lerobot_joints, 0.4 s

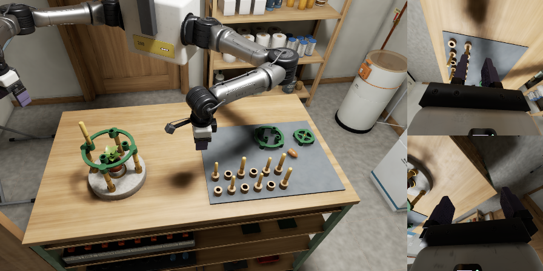R joints 100 35 -90 77 97 -97 42, 619 -234 281, 0 0 -100, 0 -100 0, 94. L joints 103 70 -102 107 94 -89 -22, 477 406 206, 0 0 -100, -86 -52 0, 31. Torso joints 356. Base. Camera 1030 642 882, -63 -26 -73, -40 92 2
{"right_j1.pos": 99.8, "right_j2.pos": 35.5, "right_j3.pos": -90.0, "right_j4.pos": 76.9, "right_j5.pos": 96.5, "right_j6.pos": -97.3, "right_j7.pos": 41.9, "right_grip.pos": 100, "left_j1.pos": 102.6, "left_j2.pos": 69.6, "left_j3.pos": -101.7, "left_j4.pos": 106.5, "left_j5.pos": 94.4, "left_j6.pos": -88.8, "left_j7.pos": -22.5, "left_grip.pos": 33, "t1.pos": 356.2, "forward.pos": 0.0, "left.pos": 0.0, "turn_left.pos": 0.0}

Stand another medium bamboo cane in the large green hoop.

{"right_j1.pos": 99.8, "right_j2.pos": 35.5, "right_j3.pos": -90.0, "right_j4.pos": 76.9, "right_j5.pos": 96.5, "right_j6.pos": -97.3, "right_j7.pos": 41.9, "right_grip.pos": 100, "left_j1.pos": 99.1, "left_j2.pos": 81.4, "left_j3.pos": -101.7, "left_j4.pos": 105.7, "left_j5.pos": 90.7, "left_j6.pos": -87.2, "left_j7.pos": -34.7, "left_grip.pos": 33, "t1.pos": 356.2, "forward.pos": -0.1, "left.pos": 0.2, "turn_left.pos": 0.0}
